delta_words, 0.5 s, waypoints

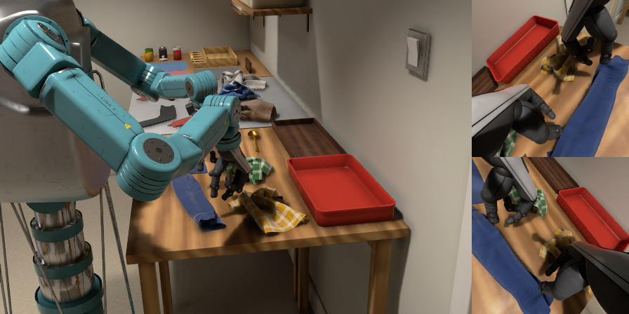R -55 539 1134, -45 89 -10, 77 45 45, 6, tips 15 32 124, 15 62 125, 6 44 74. L -95 539 1288, -45 89 -10, -89 -45 3, 6, tips 15 -31 124, 16 -62 125, 6 -44 75. Base. Camera 603, -1 37 93, 100 3 0

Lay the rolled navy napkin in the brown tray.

R left 4 up 8 near 2 tipaway 2 ccw 1 tipright 7 open 1t500500500i499500500m500500500 L left 6 up 10 tipaway 2 ccw 1 tipright 7 open 1t500500500i500500500m500500500 B500500500
